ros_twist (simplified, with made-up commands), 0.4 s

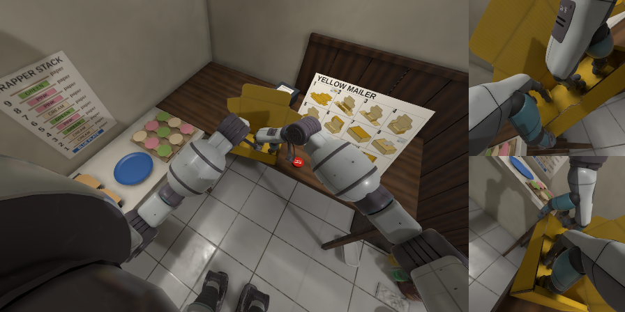R 628 57 826, 24 -2 -97, 17 99 2, 26, tips 22 35 154, 30 81 155, 6 81 154. L 600 193 853, 2 26 -97, -100 0 -2, 45, tips 14 -10 153, 38 -99 154, 8 -50 80. Base. Camera 113 23 1521, 51 18 -84, 34 -94 0

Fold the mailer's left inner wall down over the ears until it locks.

right_twist: {linear: {x: 0.004, y: -0.004, z: -0.019}, angular: {x: -0.01, y: -0.01, z: -0.02}}
right_gripper: {position: 0.026}
right_thumb: {thumb_x: 0.000, thumb_y: 0.000, thumb_z: 0.000}
right_index: {index_x: -0.003, index_y: 0.000, index_z: 0.002}
right_middle: {middle_x: 0.000, middle_y: 0.000, middle_z: 0.000}
left_twist: {linear: {x: -0.009, y: 0.006, z: 0.007}, angular: {x: 0.01, y: 0.03, z: 0.02}}
left_gripper: {position: 0.044}
left_thumb: {thumb_x: 0.000, thumb_y: 0.000, thumb_z: 0.000}
left_index: {index_x: 0.000, index_y: 0.000, index_z: 0.000}
left_middle: {middle_x: 0.000, middle_y: 0.000, middle_z: 0.000}
cmd_vel: {linear: {x: 0.000, y: 0.000}, angular: {z: 0.000}}
